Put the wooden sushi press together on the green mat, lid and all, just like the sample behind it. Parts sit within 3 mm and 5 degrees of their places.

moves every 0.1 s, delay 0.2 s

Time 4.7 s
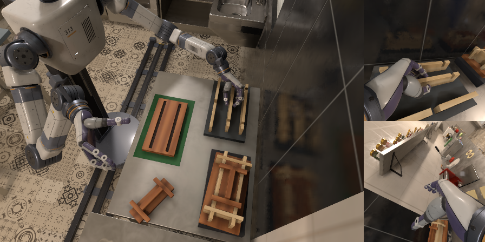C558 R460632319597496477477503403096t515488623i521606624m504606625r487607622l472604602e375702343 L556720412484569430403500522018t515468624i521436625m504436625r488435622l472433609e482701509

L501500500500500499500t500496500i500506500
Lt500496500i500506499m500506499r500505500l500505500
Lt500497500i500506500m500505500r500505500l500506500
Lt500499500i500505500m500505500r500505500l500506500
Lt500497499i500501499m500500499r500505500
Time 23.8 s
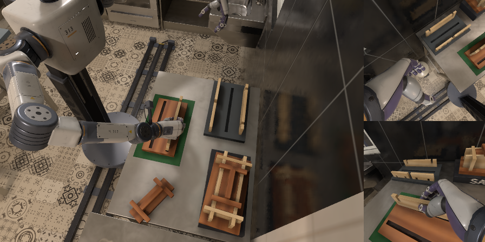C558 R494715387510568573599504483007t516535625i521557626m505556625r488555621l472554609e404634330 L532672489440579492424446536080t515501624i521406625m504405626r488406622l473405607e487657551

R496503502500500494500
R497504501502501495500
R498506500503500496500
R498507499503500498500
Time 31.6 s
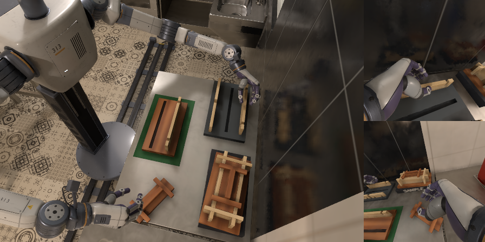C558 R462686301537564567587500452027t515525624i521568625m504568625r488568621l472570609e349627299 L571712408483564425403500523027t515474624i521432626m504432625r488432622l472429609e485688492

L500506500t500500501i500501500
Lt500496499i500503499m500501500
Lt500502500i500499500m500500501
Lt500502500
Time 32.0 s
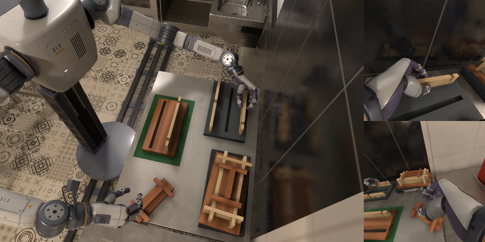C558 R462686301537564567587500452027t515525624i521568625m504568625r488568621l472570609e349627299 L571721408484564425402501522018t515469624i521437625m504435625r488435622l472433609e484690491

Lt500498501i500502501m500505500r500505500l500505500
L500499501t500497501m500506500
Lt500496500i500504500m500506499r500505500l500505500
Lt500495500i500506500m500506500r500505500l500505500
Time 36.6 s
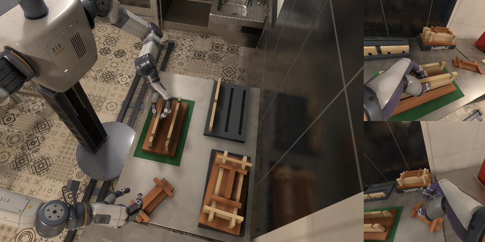C558 R462686301537564567587500452027t515525624i521568625m504568625r488568621l472570609e349627299 L476714392478569431404496528007t516465624i521443625m504444625r488445622l472447609e461707511

L499503500499500496500
L496503499498500495500
L495503499498500494500m500506497l500499500
L495502499498500495500
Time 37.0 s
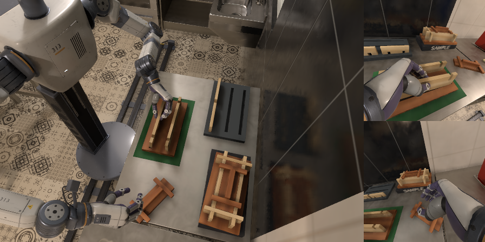C558 R462686301537564567587500452027t515525624i521568625m504568625r488568621l472570609e349627299 L477716392479569431404499528007t516465624i520442626m504444625r488445622l473447609e461707512

L496504500497500496500
L498506502496500497500
L499506503496500499500
L500506502497500500500
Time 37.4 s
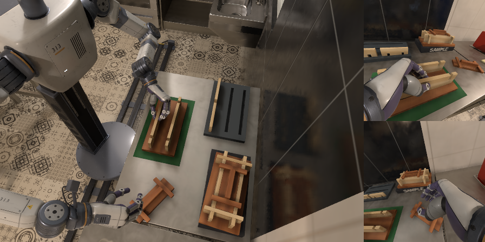C558 R462686301537564567587500452027t515525624i521568625m504568625r488568621l472570609e349627299 L475717391484568429404507528007t516465624i520442626m504444625r488445622l473446609e458709513

L500504501498500500500
hold
hold
hold
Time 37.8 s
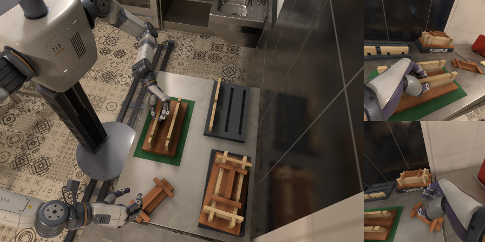C558 R462686301537564567587500452027t515525624i521568625m504568625r488568621l472570609e349627299 L475719392485565426404509528007t516465624i520442626m504444625r488445622l473446609e455709516

L501501500t499489497i500506498m500504499
Lt500497500i500502500m500501500r500501500
L500500500t500501500i500498500m500498500r500498500l500498500
Lt500503500i500496500m500496500r500496500l500496500
Lt499506499i500493499m500492499r500490500l500491500
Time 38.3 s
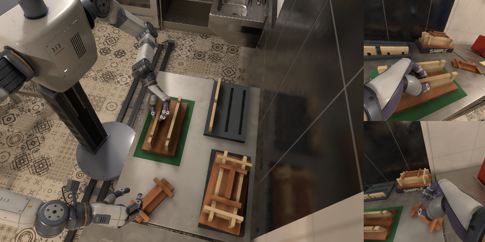C558 R462686301537564567587500452027t515525624i521568625m504568625r488568621l472570609e349627299 L475719392485565426404509528008t516466625i521442626m504443626r488445622l473446609e454709516

Lt499510499i500491499m500490499r500488500l500487500
L500500500t499506500i500494500m500493500l499489500
Lt500502500i500498500m500497500r500497500
L500492500t500501500i500499500m500499500r500498500l500497500
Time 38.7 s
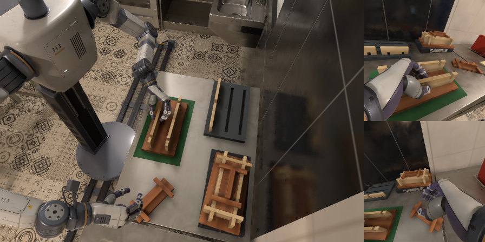C558 R462686301537564567587500452027t515525624i521568625m504568625r488568621l472570609e349627299 L475719392485565426404509528025t515474624i521434625m504434625r488434622l473434609e454710516

L500480500t501500500m500499500r500499500
L504465500501500500500t500501500
L508456500503500499500e529486486
L519461500508499498500e536481480
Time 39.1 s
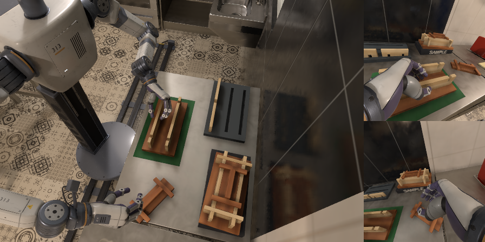C558 R462686301537564567587500452027t515525624i521568625m504568625r488568621l472570609e349627299 L475714392485565426404509528028t515475624i521432625m504432625r488431622l473430609e456709515

L530476499514498498500l500499500e538478477
L539490499518498497500
L541497499519498497500
L541500500519498497500
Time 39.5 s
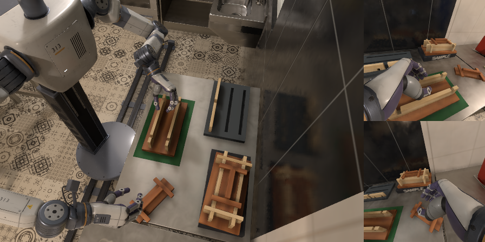C558 R462686301537564567587500452027t515525624i521568625m504568625r488568621l472570609e349627299 L484701392488575435404507527028t515475624i521432625m504432625r488431622l473429609e468703508

L541501500519498497500
L541502499520498496500
L541502499520498496500
L541502499519498496500
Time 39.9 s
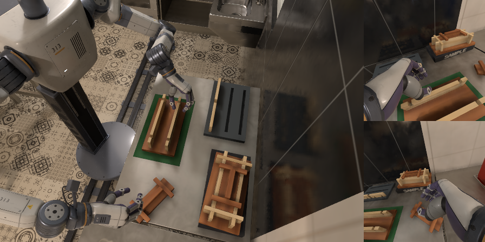C558 R462686301537564567587500452027t515525624i521568625m504568625r488568621l472570609e349627299 L500702393492590456404505526028t515475624i521432625m504432625r488431622l473429609e479695499

L541502499519498496500
L541503499519498496500
L541503499519498496500e514477473
L540509499518498496500
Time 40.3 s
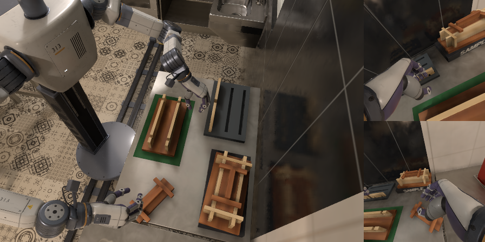C558 R462686301537564567587500452027t515525624i521568625m504568625r488568621l472570609e349627299 L517703394498598481403503525028t515475624i521432625m504432625r488431622l473429609e486687488

L538517498517498496500
L528529499513498497500
L516536500507499498500t500498500i500501500m500502500r500503500l500502500
L505537500t500497499i501500500m500500501r500504500l500504500
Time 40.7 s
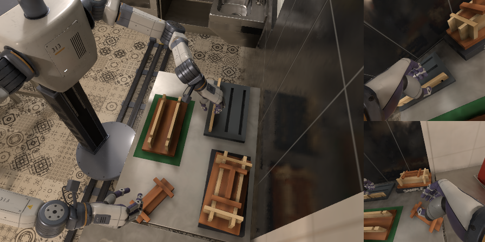C558 R462686301537564567587500452027t515525624i521568625m504568625r488568621l472570609e349627299 L532708394502600506403501523028t515475624i521432625m504432625r488431622l473429609e490680478

L500529501t500499500r500501500l500501500
L498517500500500500500t500497500i500501500m500501500r500501500l500502500
L499507500t500491498i499504499m500503499
Lt500501500i500501500m500501499
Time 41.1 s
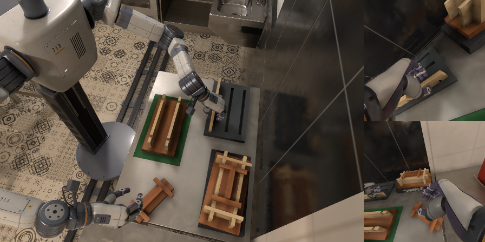C558 R462686301537564567587500452027t515525624i521568625m504568625r488568621l472570609e349627299 L535721394503599510402501522026t515473624i521432625m504432626r488434622l473431609e488683475

Lt500496499i500502500m500502499
Lt500504501i500498501m500499500
Lt500496500i500501500m500501500r500504500l500503500
Lt500499501i500504500m500503501r500505500l500504500
L499500501500500499500t500498501r500505500l500504500
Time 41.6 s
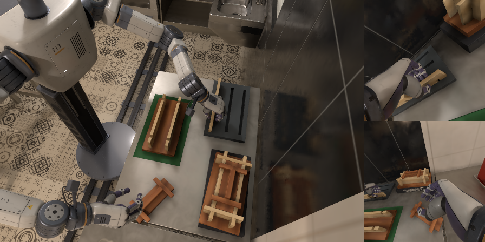C558 R462686301537564567587500452027t515525624i521568625m504568625r488568621l472570609e349627299 L535722394503599510402501522020t515469623i521434625m504435624r488434622l473433609e488684476

Lt500498500i500504500m500504500r500505500l500504500
Lt500496500i500504500m500505500r500505500l500504500
Lt500496500i500504500m500505500r500505500l500504500
Lt500501500i500504500m500505500r500501500l500504500
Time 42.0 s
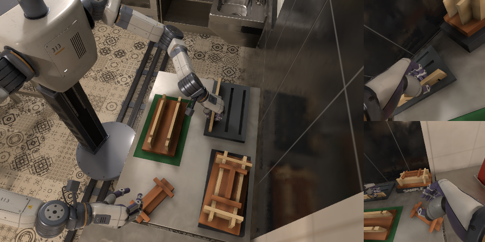C558 R462686301537564567587500452027t515525624i521568625m504568625r488568621l472570609e349627299 L534722394504599510403502522015t515468624i521438625m504438625r488440622l473437609e488684476

Li500504500m500505500l500504500
Li500504500m500501500l500504500
Li500505500l500504500
L500499500t500497499i500500499m500502499r500501500l500504500
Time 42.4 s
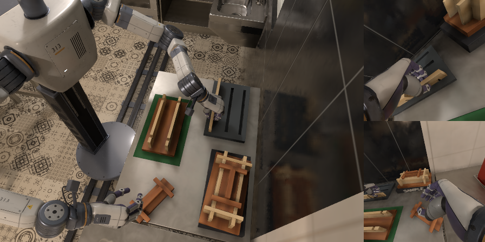C558 R462686301537564567587500452027t515525624i521568625m504568625r488568621l472570609e349627299 L534722394504599510403502522010t515468625i521443625m504443626r487443622l473443609e488684476

L500493500t500490497i500503498m500504498r500502499
L500484500t501484495i499506497m500505498
L500469500t501482494i499509497m501506498r500502499e508484500
L500456500
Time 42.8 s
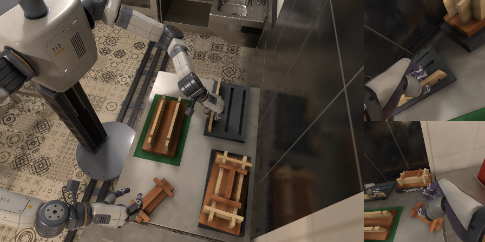C558 R462686301537564567587500452027t515525624i521568625m504568625r488568621l472570609e349627299 L534722395504599510402502522010t515469624i521444625m504444625r487443622l473447609e488684476

L496449498500504500500t501485495
L489450495499509500500i500510496m500506497
L482465492499515499500
L477483490499518499500
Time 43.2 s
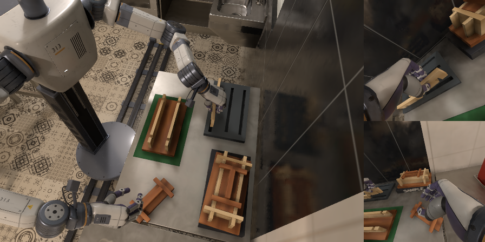C558 R462686301537564567587500452027t515525624i521568625m504568625r488568621l472570609e349627299 L534706394504599510403502524007t516466624i520443625m504444626r487444621l473448609e491677475

L475497488499520499500
L475499488498521499500
L475499488498521499500
L474499488498521499500
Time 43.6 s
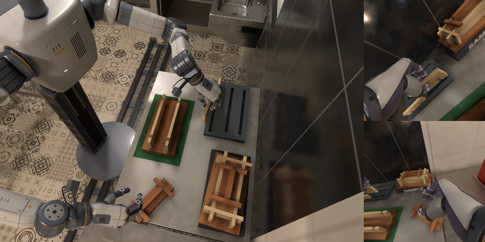C558 R462686301537564567587500452027t515525624i521568625m504568625r488568621l472570609e349627299 L526697390508599507411504545007t516466624i521444625m504444626r487445621l473448609e492675477

L474500487498520500500
L474500487498521500500e500500506
L475499488498521499500
L475499489498521499500
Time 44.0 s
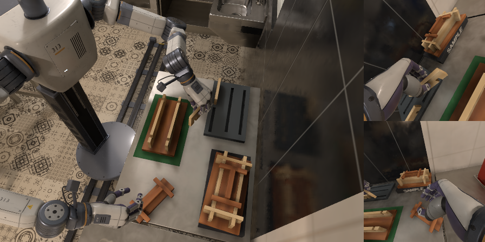C558 R462686301537564567587500452027t515525624i521568625m504568625r488568621l472570609e349627299 L516696385510599502427507569007t516466624i521444625m504444626r487445621l473448609e491677480

L474499489498521499500
L474498488498520499500
L474498488498520499500
L474499488498521499500
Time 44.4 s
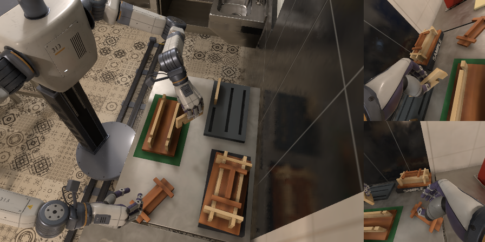C558 R462686301537564567587500452027t515525624i521568625m504568625r488568621l472570609e349627299 L506696380512599496450509586007t516466624i521444625m504444626r487445621l473448609e491677482

L474500488498521499500
L474499488498521499500
L474499488498521499500
L475499489498521499500
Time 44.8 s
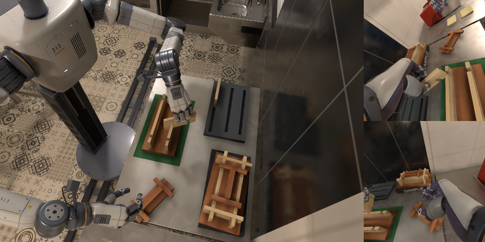C558 R462686301537564567587500452027t515525624i521568625m504568625r488568621l472570609e349627299 L495695375512599490476512596007t516466624i521444625m504444626r487445621l473448609e491678481

L475499489498520499500
L475499488498520499500
L476503488498520499500
L478509489499519499500
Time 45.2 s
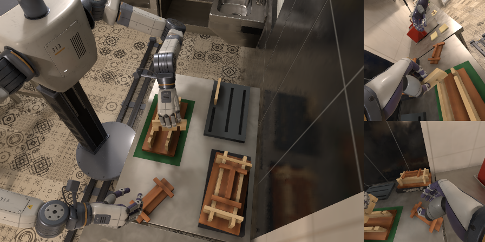C558 R462686301537564567587500452027t515525624i521568625m504568625r488568621l472570609e349627299 L485695371510598485505515599007t516466624i521444625m504444626r487445621l473448609e491678479

L484515493499513500500
L492520497500506500500
L498517500t500485496m500506497
hold
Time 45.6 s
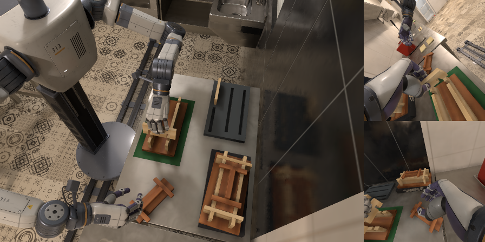C558 R462686301537564567587500452027t515525624i521568625m504568625r488568621l472570609e349627299 L476698366507598481529516594007t516466624i521444625m504444626r487445621l473448609e490680475

hold
hold
hold
L500501500500499499500
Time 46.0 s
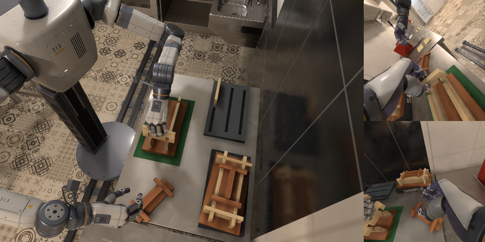C558 R462686301537564567587500452027t515525624i521568625m504568625r488568621l472570609e349627299 L476702366507598481530516594007t516466624i521444625m503445625r487445621l473448609e489682475

L499502500501498498500
L498503500502497498500
L498503499503497498500
L499504499502498498500
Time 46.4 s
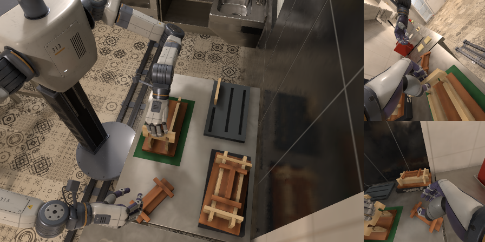C558 R462686301537564567587500452027t515525624i521568625m504568625r488568621l472570609e349627299 L476703366508598482529515594007t516466624i521444625m503445625r487445621l473448609e489682475

L499505499
L500505500
L500505501
L500505501
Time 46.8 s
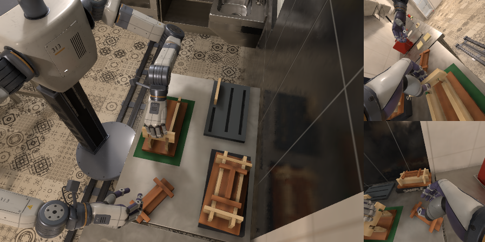C558 R462686301537564567587500452027t515525624i521568625m504568625r488568621l472570609e349627299 L475704366511598484527512596007t516466624i521444625m503445625r487445621l473448609e489682474

L500506500t499485495
L500506499
L500506500
L500505500
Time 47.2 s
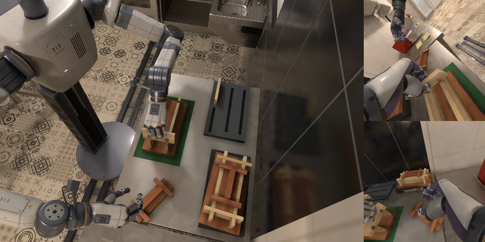C558 R462686301537564567587500452027t515525624i521568625m504568625r488568621l472570609e349627299 L475706366511598484527512596007t516466624i521444625m503445625r487445621l473448609e488683474

L500505500
L500505500
L500506500
L500506500
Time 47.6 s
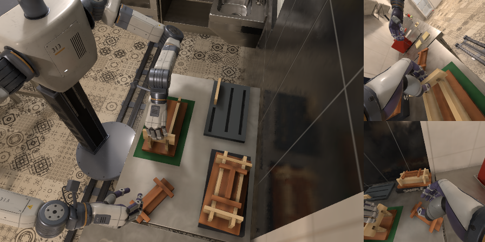C558 R462686301537564567587500452027t515525624i521568625m504568625r488568621l472570609e349627299 L475708366511598484527512596007t515466624i521444625m503445625r487445621l473448609e488684475

L500506500
L500504501
L500503503501500500500
L500502502503500499500
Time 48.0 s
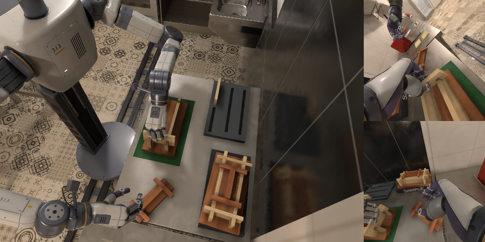C558 R462686301537564567587500452027t515525624i521568625m504568625r488568621l472570609e349627299 L475711366511598484527512596007t515466624i521444625m503445625r487445621l473448609e487685475

L500503500505500499500
L499503498506500499500
L499503498506500499500
L500503498505500499500
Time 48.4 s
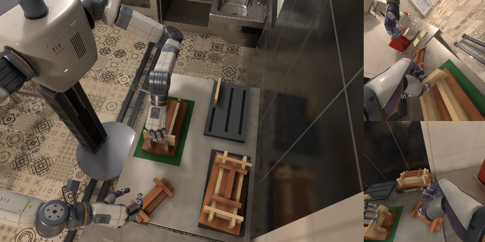C558 R462686301537564567587500452027t515525624i521568625m504568625r488568621l472570609e349627299 L475712367512598487527510596007t515466624i521444625m503445625r487445621l473448609e488685474

L500503498505500499500
L500504498504500499500
L500504498503500499500m501507496
L499504499503500499500
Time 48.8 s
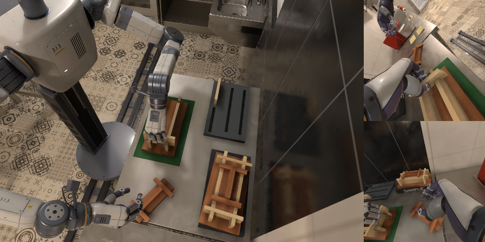C558 R462686301537564567587500452027t515525624i521568625m504568625r488568621l472570609e349627299 L475714366513599495527501596007t515466624i521444625m503445625r487445621l473448609e488683470

L499503499
L500504499
L500505500501500500500
L500505500
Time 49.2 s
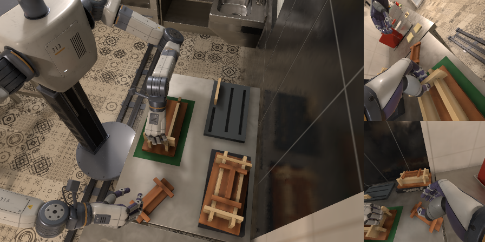C558 R462686301537564567587500452027t515525624i521568625m504568625r488568621l472570609e349627299 L475715366514599499527497596007t515466624i521444625m504445625r487445621l473448609e488683468

L500505500
L500505500
L500505500
hold
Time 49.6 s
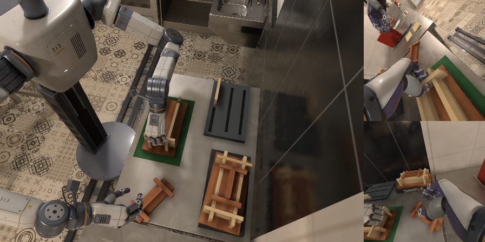C558 R462686301537564567587500452027t515525624i521568625m504568625r488568621l472570609e349627299 L475717366514599500527496596007t515466624i521444625m504445625r487445621l473448609e488683468

hold
L500501500
Lt500484494m501506497r500500501
hold
Lt500490497i500505498m500504498
L500500500t500498500i500501500m499501500r500500499
L500499500t500502500i500498500m499498500r500499499l500498500
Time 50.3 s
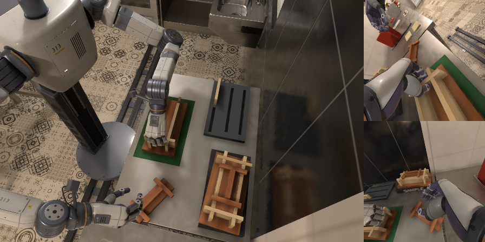C558 R462686301537564567587500452027t515525624i521568625m504568625r488568621l472570609e349627299 L475718366514599500527496596007t515466624i521444625m504445625r487445622l473448609e487684468

Lt500504500i500496500m500496500r500496499l500496500
Lt500507500i500492500m500491500r500491500l500489500
Lt500508500i500490500m500489500r500490500l500488500
Lt500504500r500491501
Ll500491500
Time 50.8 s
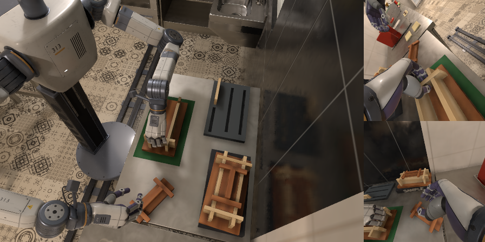C558 R462686301537564567587500452027t515525624i521568625m504568625r488568621l472570609e349627299 L475718366514599500527496596020t515473625i521438625m504438625r487438621l473440609e487684468

L500498500
L500488500r500499500e504491499
L502476502500499500500
L508467508499494500500
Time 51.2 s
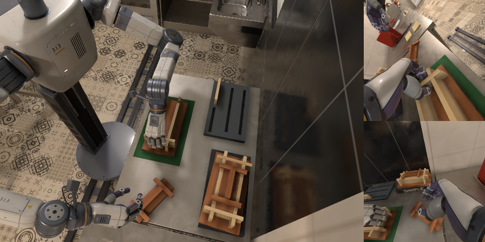C558 R462686301537564567587500452027t515525624i521568625m504568625r488568621l472570609e349627299 L475717366514599500527496596028t515475624i521432625m504432625r487432622l473430609e487684468

L516467515499489500500
L523477522499484500500
L527490526500481500500
L529499527500480500500
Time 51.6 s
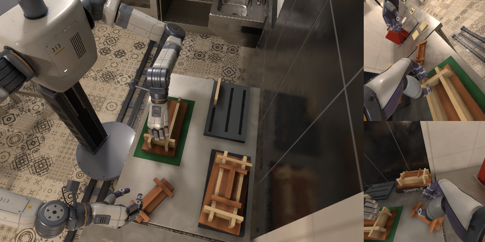C558 R462686301537564567587500452027t515525624i521568625m504568625r488568621l472570609e349627299 L479705370514599500517497598028t515475624i521432625m504432625r487431622l473429609e490678470

L529501527500481500500
L529501527499480500500
L529500527499480500500
L529500527499480500500
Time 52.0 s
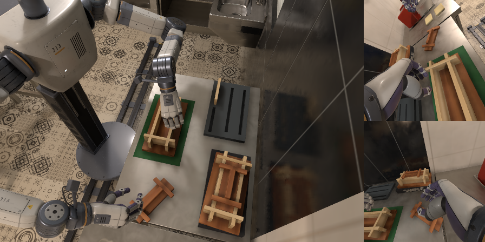C558 R462686301537564567587500452027t515525624i521568625m504568625r488568621l472570609e349627299 L491704381513599504491498600028t515475624i521432625m504432625r487431622l473429609e491677480

L529500527500481500500
L529500528500480500500
L529500527500480500500
L529501527500480500500
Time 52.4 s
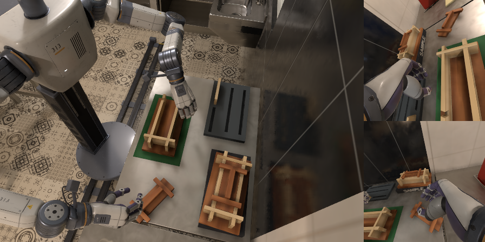C558 R462686301537564567587500452027t515525624i521568625m504568625r488568621l472570609e349627299 L502704391512599506464499593028t515475624i521432625m504432625r487431622l473429609e490677490

L529501527499480500500e498495518
L529500528499480500500
L530500528499480500500
L529500527500481500500
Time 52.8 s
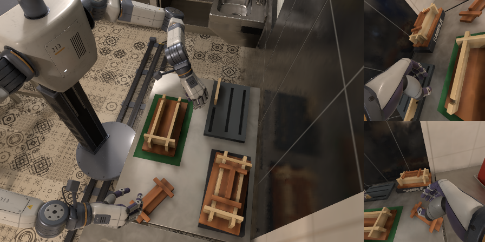C558 R462686301537564567587500452027t515525624i521568625m504568625r488568621l472570609e349627299 L514705402510599508440500580028t515475624i521432625m504432625r487431622l473429609e489677498

L529500527500481500500
L529500527500480500500
L529500528500480500500
L529501528500480500500
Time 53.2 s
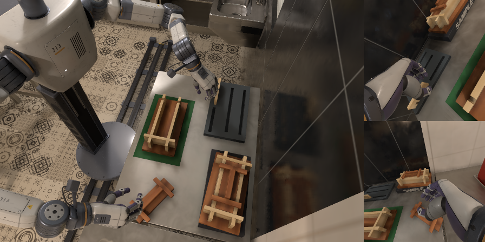C558 R462686301537564567587500452027t515525624i521568625m504568625r488568621l472570609e349627299 L525704413507599509421500561028t515475624i521432625m504432625r487431622l473429609e488675504

L529502528499480499500
L528507526499481499500
L527515525500482500500e498501505
L519528518500487500500e497505504
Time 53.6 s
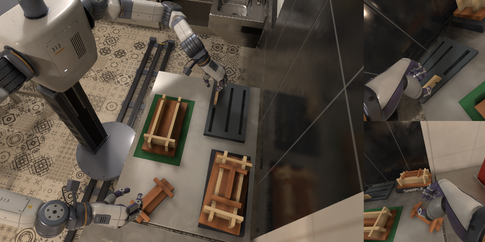C558 R462686301537564567587500452027t515525624i521568625m504568625r488568621l472570609e349627299 L536705424505599509407501537028t515475624i521432625m504432625r487431622l473429609e488675507

L510537509500493500500t500496500i500503500m500503500r500503500l500504500
L502536503t500495499i500501500m500501500
L499527500t500497500i500503500m500503500r500503500l500503500
L498515500t500495499m500501500
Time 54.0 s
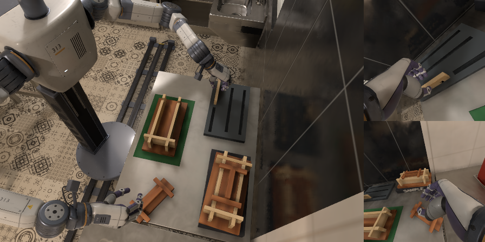C558 R462686301537564567587500452027t515525624i521568625m504568625r488568621l472570609e349627299 L543716431502599510402500522025t515473624i521433625m504433625r487433622l473431609e486677508

Lt500500501m500502500
Lt500495499i500502500
Lt500502500i500500501
hold
L501499500t500498501i500505500m500505500r500505500l500505500
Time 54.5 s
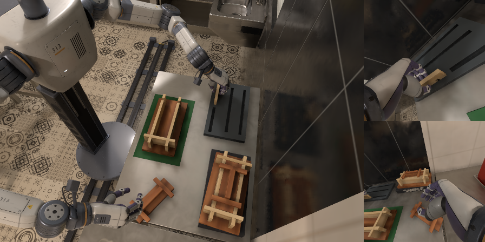C558 R462686301537564567587500452027t515525624i521568625m504568625r488568621l472570609e349627299 L543722431503599510402500522018t515468624i521436625m504435625r487435622l473433609e485680509

L501499501500501499500t500497500i500507499
L501499501t500496500i500507499m500505500r500505500l500505500
L501500501t500495500i500505500m500505500r500506500l500505500
Li500504500m500505500
